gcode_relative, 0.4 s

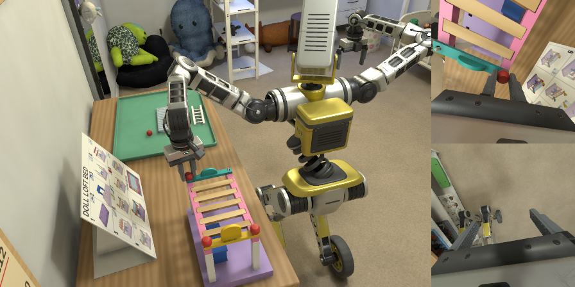R 320 -338 220, 0 0 -100, 0 -100 0, 110. L -177 514 204, 0 0 -100, -20 98 0, 25. Base. Camera -983 565 913, 79 -14 -60, -24 -97 -8

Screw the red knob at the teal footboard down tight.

T2 G91 G1 X-0.1 Y-0.2 Z-0.1 A0.1 B0.0 C-50.7 S0.0
